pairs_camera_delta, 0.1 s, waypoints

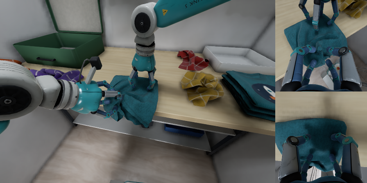R 20 -42 414, -3 67 74, 58 62 -54, 72, tips 0 -43 123, 42 0 123, 0 43 123, -43 0 123. L -79 27 322, 51 14 85, 84 -29 -46, 41, tips 0 27 123, 27 0 123, 0 -27 123, -27 0 123. Base. Head 5 42. Camera 1093, 0 -74 -67

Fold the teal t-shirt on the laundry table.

R: position x=-1 y=+4 z=+4 rotation rx=+0.6 ry=-0.1 rz=+0.0 grip=-1 thumb thumb_x=+0 thumb_y=+0 thumb_z=+0 index index_x=+0 index_y=+0 index_z=+0 middle middle_x=+0 middle_y=+0 middle_z=+0 ring ring_x=+0 ring_y=+0 ring_z=-1 | L: position x=+4 y=+0 z=+6 rotation rx=-0.3 ry=+0.7 rz=+1.3 grip=+1 thumb thumb_x=+0 thumb_y=+0 thumb_z=+0 index index_x=+1 index_y=+0 index_z=+0 middle middle_x=+0 middle_y=+0 middle_z=+0 ring ring_x=+0 ring_y=+0 ring_z=+0 | base forward=+0 left=+0 turn_left=+0.0 | head pan=-0.1 tilt=-0.1
